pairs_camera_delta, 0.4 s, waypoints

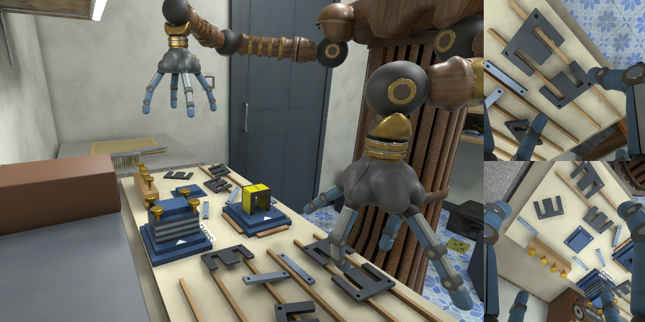R -197 -174 889, -2 95 31, 44 28 -85, 195, tips 0 -110 179, 109 0 179, 0 109 179, -109 0 179. L 222 163 491, -2 95 31, 86 -14 49, 94, tips 0 60 179, 146 0 158, 0 -54 179, -145 0 158. Camera 391, 2 -95 -31

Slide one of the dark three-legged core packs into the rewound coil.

R: position x=+0 y=+0 z=+0 rotation rx=+0.0 ry=+0.0 rz=-0.1 thumb thumb_x=+0 thumb_y=+0 thumb_z=+0 middle middle_x=+0 middle_y=+0 middle_z=+0 | L: position x=+2 y=+13 z=+0 rotation rx=-0.1 ry=+2.8 rz=+1.2 grip=-18 thumb thumb_x=+0 thumb_y=-11 thumb_z=-2 index index_x=-3 index_y=+0 index_z=+2 middle middle_x=+0 middle_y=+13 middle_z=-3 ring ring_x=+3 ring_y=+0 ring_z=+2
